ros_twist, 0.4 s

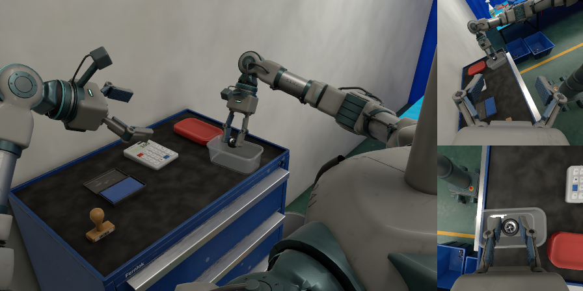R 583 -268 1047, -11 46 -88, 97 23 0, 34. L 463 90 1293, -7 -89 -46, -91 24 -33, 96. Base. Camera -125 427 1621, 64 -58 -51, -68 -74 -1

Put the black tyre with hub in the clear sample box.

right_twist: {linear: {x: -0.001, y: 0.003, z: -0.118}, angular: {x: 0.00, y: 0.00, z: 0.00}}
right_gripper: {position: 0.024}
left_twist: {linear: {x: 0.000, y: 0.000, z: 0.000}, angular: {x: 0.00, y: 0.00, z: 0.00}}
left_gripper: {position: 0.096}
cmd_vel: {linear: {x: 0.000, y: 0.000}, angular: {z: 0.000}}
